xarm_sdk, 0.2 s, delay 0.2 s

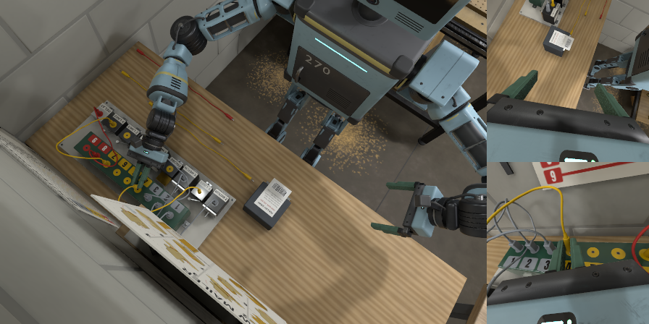R 716 -283 123, 88 23 -41, 26 -97 1, 11. L 385 327 338, 10 -58 -81, -99 -16 -1, 110. Base. Camera 775 92 1140, -30 -14 -94, -60 79 7
right.set_servo_cartesian([716.2, -282.8, 123.2, 178.0, -65.5, 16.9])
right.set_gripper_position(86)
left.set_servo_cartesian([385.4, 326.6, 338.2, -179.3, -36.2, -81.1])
left.set_gripper_position(850)
base.move(0.0, 0.0, 0.0)

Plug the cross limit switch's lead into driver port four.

right.set_servo_cartesian([723.3, -281.5, 120.0, 178.0, -65.4, 16.9])
right.set_gripper_position(0)
left.set_servo_cartesian([385.4, 326.5, 337.5, -179.4, -36.2, -81.1])
base.move(-0.1, 0.1, 0.0)
